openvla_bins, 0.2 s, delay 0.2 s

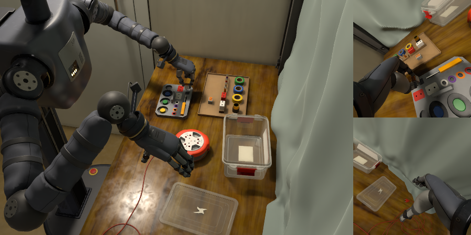R -25 115 923, 3 70 72, 98 11 -16, 96, tips 15 -12 123, 21 106 124, 4 106 125, -13 107 122, -28 104 102. L 47 -151 1614, 8 70 71, -98 -5 16, 6, tips 15 -31 125, 16 -59 126, 6 -45 62, -10 -42 56, -22 -42 50. Base. Camera 1123, -4 -70 -72

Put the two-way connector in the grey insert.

128 128 128 128 128 128 255 128 128 128 128 128 128 128 128 128 128 128 128 128 128 128 129 134 133 128 128 128 0 128 128 128 128 128 128 128 128 128 128 128 128 128 128 128 128 128 128
